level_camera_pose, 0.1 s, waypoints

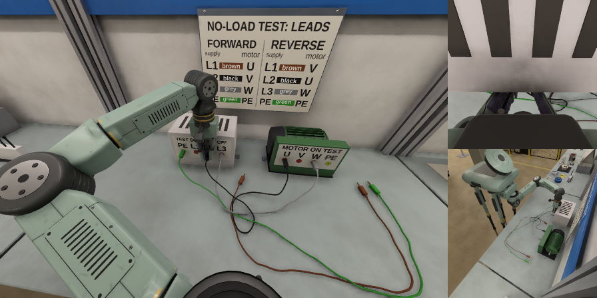R -60 387 435, 0 100 0, 99 0 -13, 13. Base. Head 7 40. Camera 477, 0 64 77, 100 0 0
R485597359500600500599500487013 B500500500 E500500

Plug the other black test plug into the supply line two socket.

R485597359500600500599500487034
